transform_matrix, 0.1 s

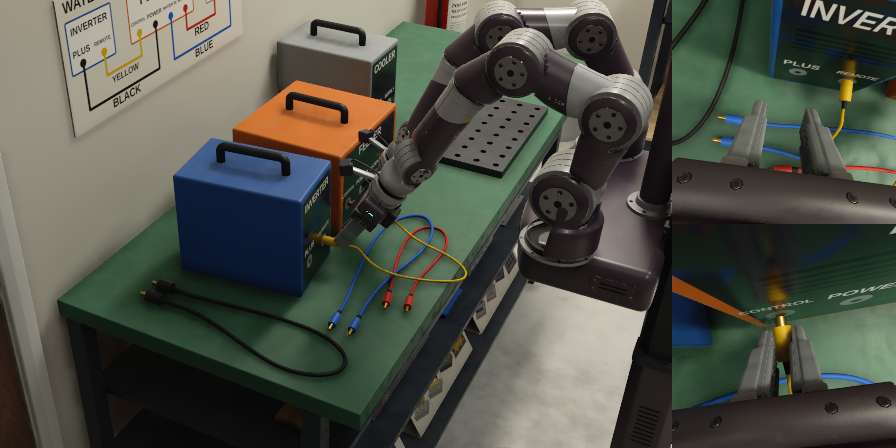R 531 -42 955, 53 0 -85, -1 -100 -1, 16. L 452 196 1042, 54 6 -84, 12 -99 0, 34. Base. Camera -159 1493 2019, 37 -75 -55, -89 -45 2
right matrix: 0.851 -0.013 0.525 0.531 -0.018 -1.000 0.004 -0.042 0.525 -0.013 -0.851 0.955; gripper: 0.016
left matrix: 0.831 0.117 0.545 0.452 0.099 -0.993 0.061 0.196 0.548 0.003 -0.836 1.042; gripper: 0.034
base: 0.000 0.000 0.000

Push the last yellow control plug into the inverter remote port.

right matrix: 0.850 -0.013 0.527 0.537 -0.019 -1.000 0.005 -0.042 0.527 -0.014 -0.850 0.956; gripper: 0.000
left matrix: 0.831 0.116 0.544 0.452 0.099 -0.993 0.061 0.196 0.548 0.003 -0.837 1.042
